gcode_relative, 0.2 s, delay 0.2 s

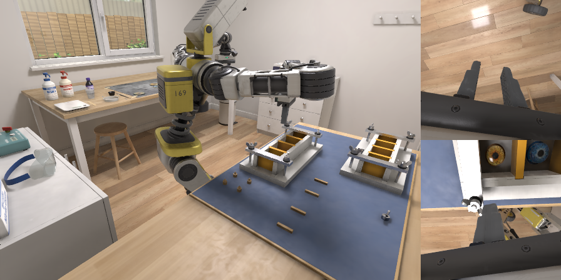R 328 -224 112, 0 0 -100, -80 -60 0, 0. L 330 350 200, 0 0 -100, -100 2 0, 32. Base. Camera -309 -953 452, 35 83 -42, 92 -39 1

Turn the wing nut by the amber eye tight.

T1 G91 G1 X18.5 Y8.3 Z-0.1
